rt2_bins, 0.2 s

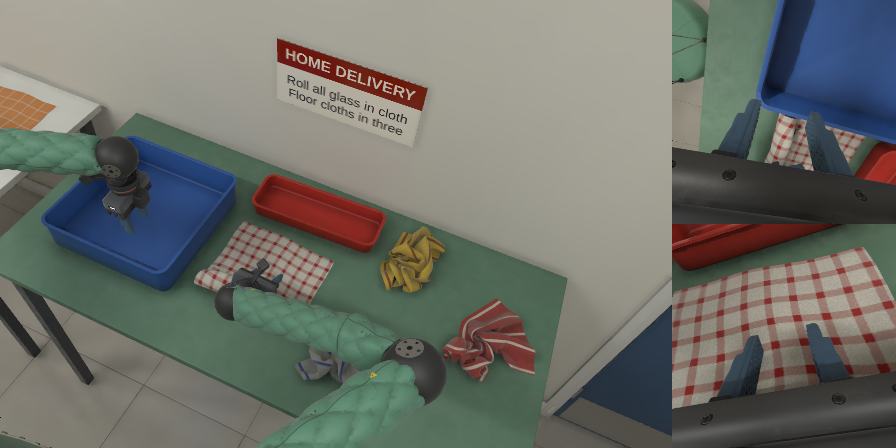R 806 -16 886, 83 4 -56, 5 -100 0, 44. L 659 261 1094, 0 0 -100, 99 14 0, 46. Camera 115 -472 2140, 58 24 -78, 47 -88 8

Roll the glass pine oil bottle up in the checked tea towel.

0 128 128 135 129 119 128 152 128 128 128 128 128 128 149
